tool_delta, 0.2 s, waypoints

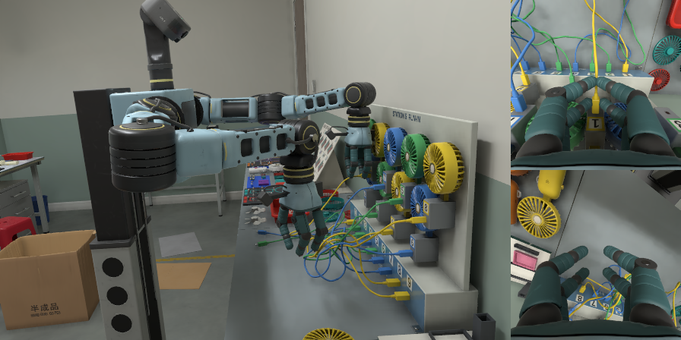R 73 325 745, 0 100 0, -47 0 88, 20, tips 19 -18 131, 19 18 131, -19 18 131, -19 -18 131. L 272 268 1086, -5 100 0, -1 0 100, 0, tips 18 7 129, 19 -6 130, -19 -12 130, -19 12 130. Base. Camera 1288, -1 22 98, 100 7 0

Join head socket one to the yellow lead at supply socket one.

R500500500500500500501t500500500i500500500m500500500r500500500 L499500500500500500523t500513502i500485501m500493501r500508501 B500500500
